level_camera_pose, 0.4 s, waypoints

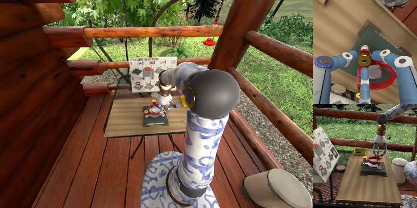R 48 534 448, 0 100 1, -98 0 -18, 32, tips 0 -24 146, 20 12 146, -21 12 146. Camera 1379, 0 73 69, 100 0 0
R512633362500600501402500482032t500500500i500500500m500500500

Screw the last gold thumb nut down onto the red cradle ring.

R512634362501600501460502409027t500505500i496498500m504498500
